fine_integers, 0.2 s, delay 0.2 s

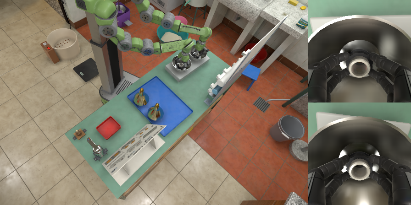R 552 111 74, 0 0 -100, -97 26 0, 36, tips 18 -26 146, 18 26 146, -18 26 146, -18 -26 146. L 630 294 74, 0 0 -100, -44 -90 0, 37, tips 19 26 146, 18 -27 146, -18 -27 146, -18 26 146. Base. Camera 713 -981 1356, -14 45 -88, 89 44 9
55212,11083,7377,19076,-24931,11,3599,1849,-2612,14588,1842,2587,14574,-1842,2588,14584,-1842,-2615,14598,63026,29448,7391,30579,-7036,67,3685,1887,2576,14602,1842,-2708,14598,-1842,-2662,14603,-1842,2552,14605,0,0,0

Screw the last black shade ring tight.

55248,11022,7353,5860,-30816,13,2079,1806,-1509,14284,1842,887,14024,-1842,888,14096,-1842,-678,13963,62997,29485,7364,24027,-20247,107,2153,1787,1277,14202,1842,-926,14105,-1842,-835,14017,-1842,652,14005,-4,14,2
